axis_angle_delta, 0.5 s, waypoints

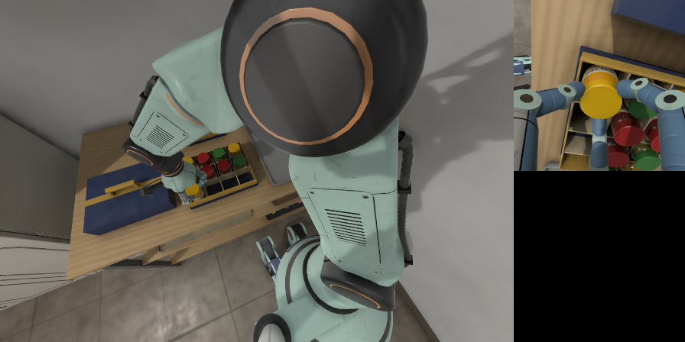R 324 300 902, 2 0 -100, 96 -27 1, 40, tips 0 -26 146, 24 14 146, -25 15 146. Base. Camera 37 185 1433, 44 -19 -88, -39 -92 0

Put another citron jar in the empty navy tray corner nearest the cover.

position: -0.1 0.0 -1.7; rotation: 0.83 -0.55 -0.09 0.2; gripper: 3.8; thumb: 0.0 -0.1 0.0; index: 0.1 0.1 0.0; middle: -0.1 0.1 0.0
